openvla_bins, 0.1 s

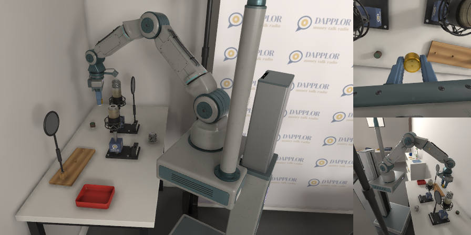R -387 -84 1278, -5 89 46, 17 46 -87, 29. Base. Camera 786, 4 -88 -47

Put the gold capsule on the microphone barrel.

137 121 113 129 119 124 57 128 128 128
